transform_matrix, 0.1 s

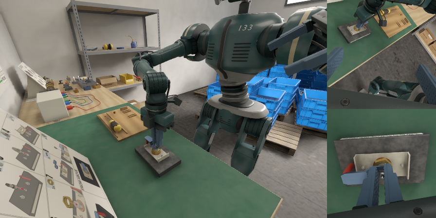R 475 -12 70, 1 -3 -100, -14 99 -3, 10. L 284 230 350, 34 -77 -55, -75 -57 34, 110. Base. Camera 716 337 388, -56 -72 -42, -78 63 -3
right matrix: -0.990 -0.139 0.014 0.475 -0.139 0.990 -0.026 -0.012 -0.010 -0.028 -1.000 0.070; gripper: 0.010
left matrix: 0.573 -0.747 0.339 0.284 -0.295 -0.573 -0.765 0.230 0.765 0.338 -0.548 0.350; gripper: 0.110
base: 0.000 0.000 0.000

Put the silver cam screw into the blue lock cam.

right matrix: -0.990 -0.139 0.014 0.475 -0.139 0.990 -0.026 -0.012 -0.010 -0.028 -1.000 0.069; gripper: 0.000
left matrix: 0.573 -0.747 0.338 0.284 -0.294 -0.573 -0.765 0.230 0.765 0.338 -0.548 0.350
